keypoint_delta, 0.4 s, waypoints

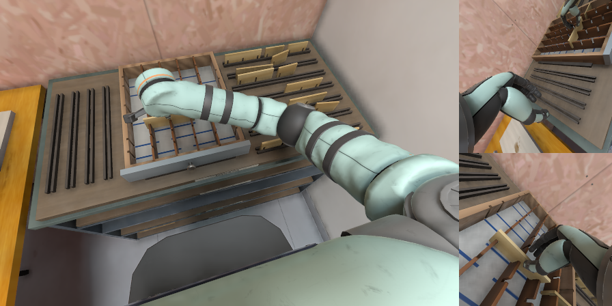R -162 473 367, 0 100 2, -29 -2 96, 17, tips 12 25 104, 17 54 105, 3 54 106. L -468 360 158, 0 100 0, -16 0 -99, 25, tips 13 -20 104, 18 -58 105, 3 -58 105. Base. Camera 587, 3 89 45, 100 -4 0

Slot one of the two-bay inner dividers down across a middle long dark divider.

R501503499502497483503502484t500500500i500500501m500500500 L500500500499500496500500505t500500500i500500500m500500500 B500500500
